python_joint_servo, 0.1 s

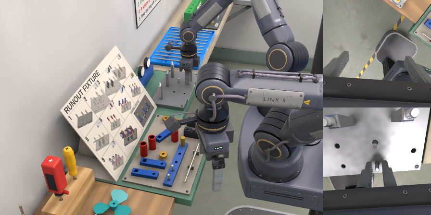R joints 32 36 17 104 -44 44 16, 437 -341 837, -1 0 -100, -3 -100 0, 18. L joints -23 -31 -33 110 -36 93 16, 210 414 1110, 0 0 -100, 42 -91 0, 110. Torso joints 516. Base. Camera 102 1078 1775, 25 -76 -59, -96 -28 -4
right.servo_j([0.557, 0.632, 0.289, 1.807, -0.765, 0.766, 0.274])
right.gripper.move(0.018)
left.servo_j([-0.408, -0.538, -0.571, 1.925, -0.631, 1.628, 0.282])
left.gripper.move(0.110)
torso.move(0.516)
base.move(0.000, 0.000, 0.000)

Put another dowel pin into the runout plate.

right.servo_j([0.557, 0.607, 0.300, 1.809, -0.748, 0.787, 0.263])
